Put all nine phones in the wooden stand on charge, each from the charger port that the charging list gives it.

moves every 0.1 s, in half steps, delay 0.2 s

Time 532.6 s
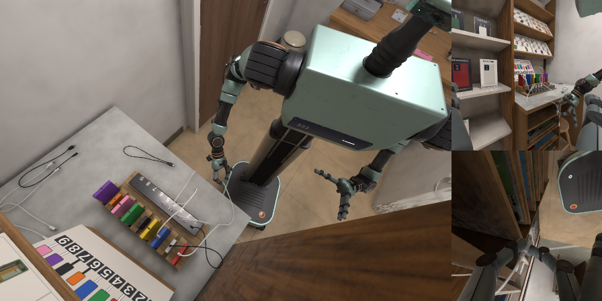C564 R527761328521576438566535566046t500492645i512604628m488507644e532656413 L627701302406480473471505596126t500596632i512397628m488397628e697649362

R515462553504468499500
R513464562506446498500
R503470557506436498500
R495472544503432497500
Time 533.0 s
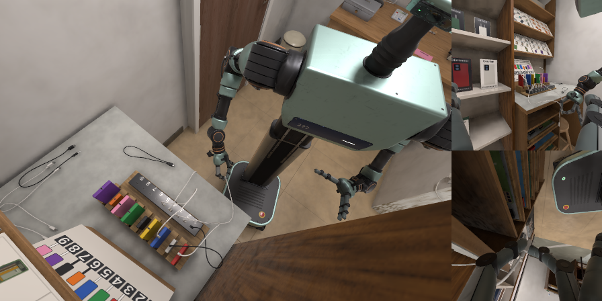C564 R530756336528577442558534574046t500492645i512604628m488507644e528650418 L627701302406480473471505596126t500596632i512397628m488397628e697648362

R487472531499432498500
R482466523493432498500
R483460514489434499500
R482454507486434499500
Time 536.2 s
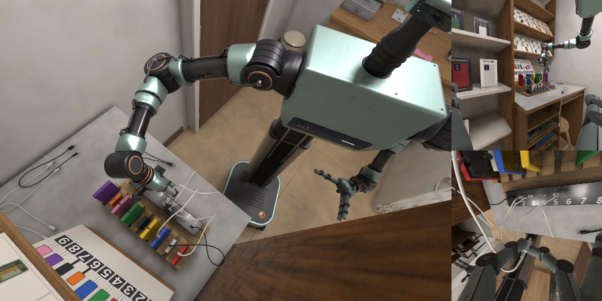C564 R475688295543590495433536565046t500492645i512604628m488507644e468633375 L627701302406480473471505596126t500596632i512397628m488397628e697648362

R448492434497564481500
R445498431497562481500
R448518431497552481500
R458540436499540483500
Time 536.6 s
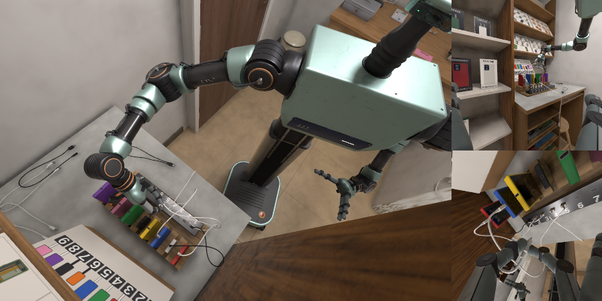C564 R464686280546584472476542587046t500492645i512604628m488507644e469638370 L627701302406480473471505596126t500596632i512397628m488397628e697648362

R478550458501522489500
R496544483
R503526497
R504506502
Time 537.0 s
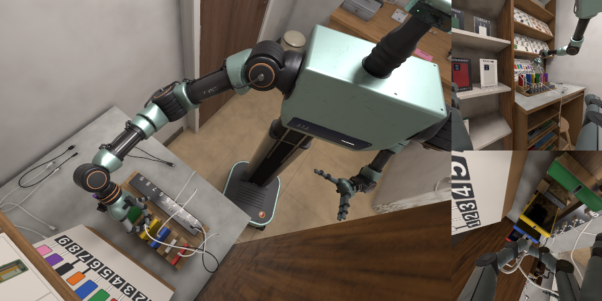C564 R455693267546578458509543590046t500492645i512604628m488507644e474647357 L627701302406480473471505596126t500596632i512397628m488397628e697648362

hold
hold
hold
hold
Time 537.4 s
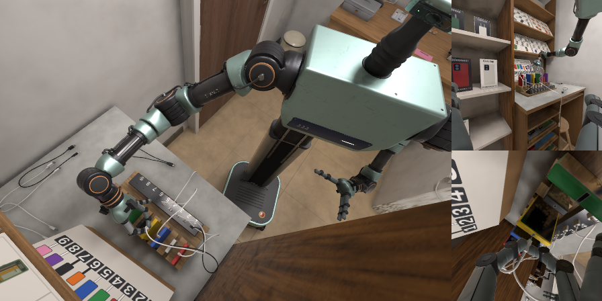C564 R455697267546578458509543590046t500492645i512604628m488507644e475649356 L627701302406480473471505596126t500596632i512397628m488397628e697648362

hold
hold
hold
R503500503502500499500
R503504503502500496500
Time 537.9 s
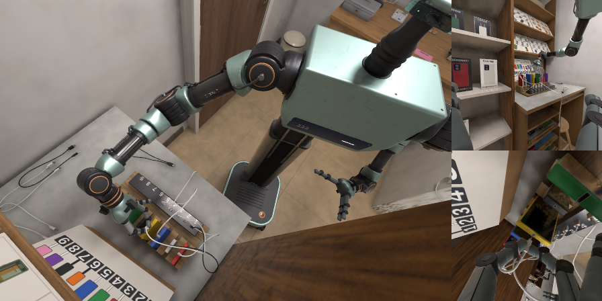C564 R455697267546578458508543590046t500492645i512604628m488507644e475649356 L627701302406480473471505596126t500596632i512397628m488397628e697648362

R501506502
R503506500
R503506500
R501506502
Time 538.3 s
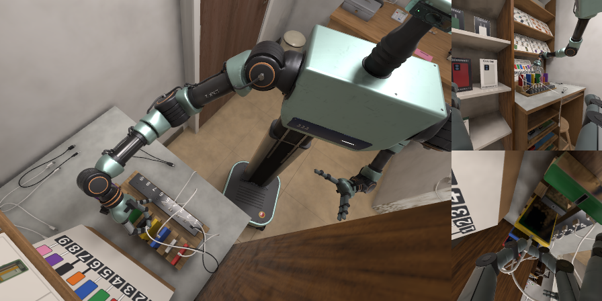C564 R455698267547578459509542590046t500492645i512604628m488507644e475649355 L627701302406480473471505596126t500596632i512397628m488397628e697648362

R501506502
R501508502
R501510502
R503510500
